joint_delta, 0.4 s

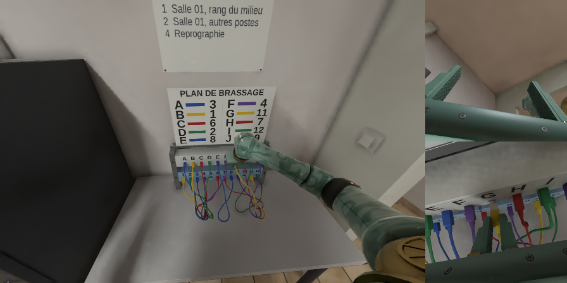R joints 44 49 -39 105 70 -107 89, 542 -352 1020, 48 -18 -86, -36 -93 0, 13. L joints -20 14 24 133 -143 -80 -82, 219 349 1302, 0 -14 99, -90 -44 -6, 110. Torso joints 409. Base. Head -25 32. Camera 124 -38 1468, 77 -36 -53, -42 -91 0

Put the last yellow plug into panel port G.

R508493500479496508484487 B500500500
